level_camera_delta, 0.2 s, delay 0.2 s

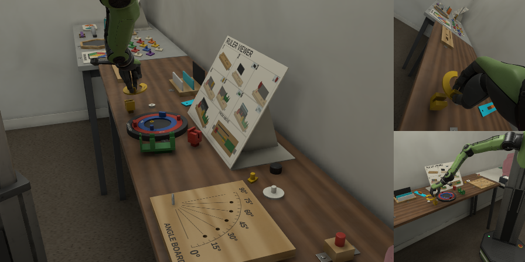R -238 453 1360, 10 98 20, 6 -20 98, 5, tips 15 35 124, 24 55 125, 7 55 125, -10 40 60. Base. Camera 548, -1 42 91, 100 2 0

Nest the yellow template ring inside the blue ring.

R543505482488466507495t502516494i498493497m499492496r500500500
